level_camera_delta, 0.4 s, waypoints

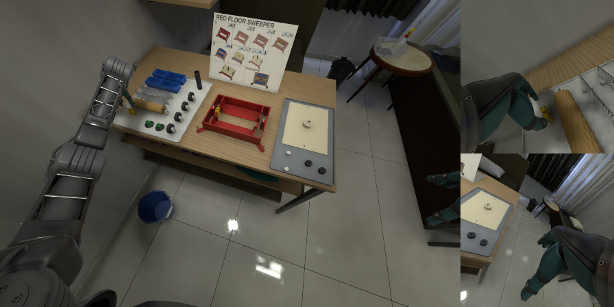R 481 367 79, 0 100 -1, 58 1 81, 96, tips 15 -12 123, 21 106 124, 4 106 125, -13 107 122. L -498 534 558, 0 100 1, 99 1 -15, 28, tips 15 -17 124, 15 -76 125, 6 -44 74, -10 -40 66. Base. Head 19 61. Camera 1444, 0 88 48, 100 0 0

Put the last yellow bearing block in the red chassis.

R500500500 L502525499500501500499t500500500m500500500r500500500 B500500500
